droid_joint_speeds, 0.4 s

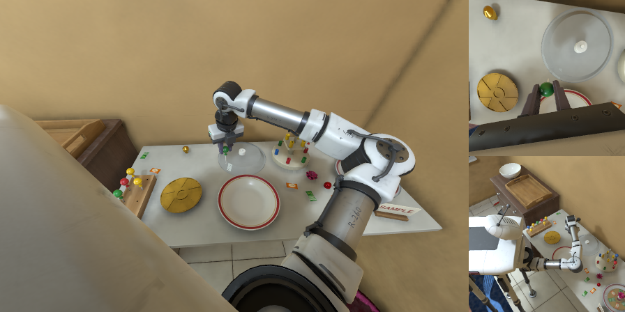R joints 17 102 -77 112 -80 89 38, 593 326 936, 10 16 -98, 86 -51 0, 25. Torso joints 537. Base. Head 34 44. Camera 238 46 1333, 60 40 -69, 56 -83 0

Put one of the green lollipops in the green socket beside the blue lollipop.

[0.16, -0.05, -0.05, -0.45, -0.07, 0.05, -0.35, 0.82, 0.000, 0.000, 0.000, 0.000, 0.00, 0.00]
